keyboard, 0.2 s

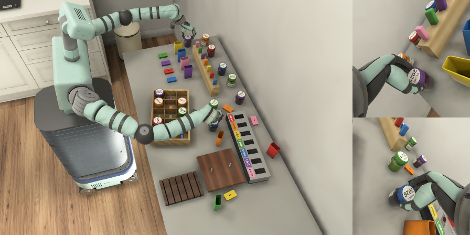R 199 1241 823, 0 100 0, 70 0 71, 40, tips 12 11 104, 18 65 106, 3 63 105. L 80 1240 1466, 0 100 0, -100 0 9, 39, tips 13 -10 104, 18 -63 105, 3 -61 106. Base. Camera 2158, 0 82 57, 100 0 0

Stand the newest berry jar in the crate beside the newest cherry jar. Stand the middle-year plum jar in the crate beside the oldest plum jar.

R> d1 r10 x15 L> r12 x15
